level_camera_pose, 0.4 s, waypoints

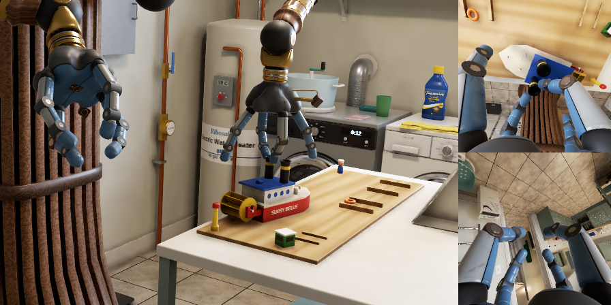R -201 219 1010, 34 67 -66, 65 -68 -35, 56, tips 0 -38 179, 38 0 179, 0 38 179, -38 0 179. L 119 352 1598, 0 100 0, 35 0 -94, 27, tips 0 23 178, 116 0 177, 2 -23 178, -116 0 177. Base. Camera 498, 1 22 98, 100 -6 0
R450555502534567434565432465056t500500500i500500500m500500500r500500500 L530588650500600500535500406027t500500500i500500500m500500500r500500500 B500500500

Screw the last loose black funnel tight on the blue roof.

L530588650500600500535500406033t500503500i511500494m500496500r489500494
